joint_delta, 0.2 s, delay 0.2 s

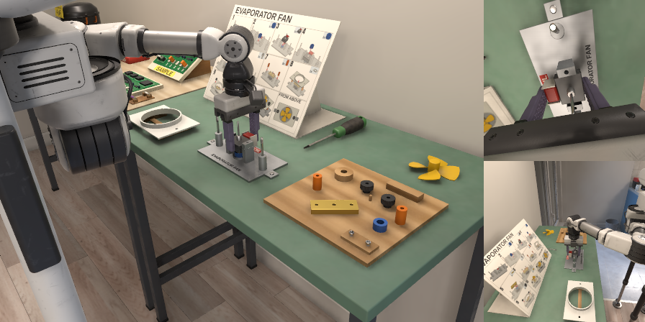R joints -82 99 86 128 80 88 41, 597 113 34, 0 0 -100, -100 -6 0, 59. Torso joints 583. Base. Camera 96 -648 483, 48 73 -48, 82 -57 -6

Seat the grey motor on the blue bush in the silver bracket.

R500494512502512493499492
